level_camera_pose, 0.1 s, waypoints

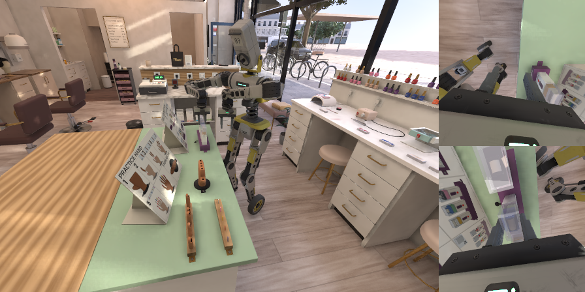R -116 537 1243, 0 100 0, 98 0 19, 33. L 55 489 1079, 0 100 0, -100 0 1, 52. Base. Camera 696, 1 51 86, 100 -2 0
R471634561500600500598500519033 L514622520500600500400500501052 B500500500

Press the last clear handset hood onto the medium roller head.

R471638561500600500598500518023 L513622520500600500400500501052
